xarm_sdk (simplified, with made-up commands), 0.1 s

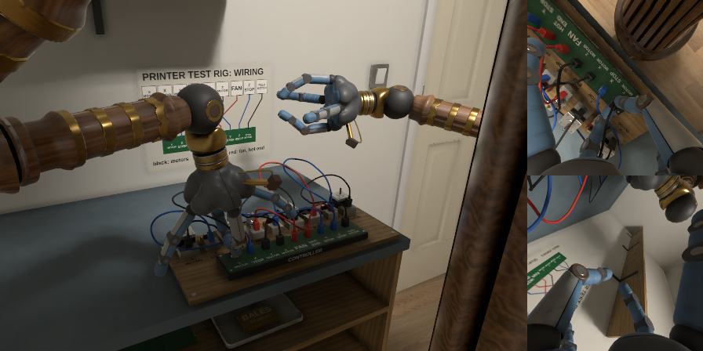R 583 -76 278, 33 94 0, 0 0 100, 23, tips 0 -21 178, 146 0 157, 0 21 179, -146 0 157. L 416 138 47, 0 -19 -98, -100 0 -1, 5, tips 0 11 178, 139 0 161, -1 -13 178, -143 0 159. Base. Camera -176 386 451, 82 -44 -37, -47 -88 1
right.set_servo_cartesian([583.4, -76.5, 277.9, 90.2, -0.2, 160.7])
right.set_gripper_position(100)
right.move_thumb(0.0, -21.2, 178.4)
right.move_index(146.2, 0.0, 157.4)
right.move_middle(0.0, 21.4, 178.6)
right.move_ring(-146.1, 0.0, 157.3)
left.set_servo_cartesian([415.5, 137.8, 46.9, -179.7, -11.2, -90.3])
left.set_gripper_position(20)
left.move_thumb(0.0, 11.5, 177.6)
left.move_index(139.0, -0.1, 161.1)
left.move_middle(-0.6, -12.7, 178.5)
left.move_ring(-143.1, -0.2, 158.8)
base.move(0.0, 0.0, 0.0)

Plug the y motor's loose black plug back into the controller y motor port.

right.set_servo_cartesian([583.2, -76.4, 277.9, 90.2, -0.2, 160.7])
right.set_gripper_position(101)
right.move_thumb(0.0, -20.8, 178.5)
right.move_index(146.5, 0.0, 156.8)
right.move_middle(-0.3, 20.8, 178.7)
right.move_ring(-145.6, 0.0, 157.7)
left.set_servo_cartesian([415.1, 137.3, 42.4, -179.6, -11.2, -90.3])
left.set_gripper_position(0)
left.move_thumb(0.0, -18.4, 154.7)
left.move_index(139.4, -0.1, 160.6)
left.move_middle(-0.3, 32.6, 138.0)
left.move_ring(-142.5, -0.2, 159.4)
base.move(0.1, -0.1, 0.0)
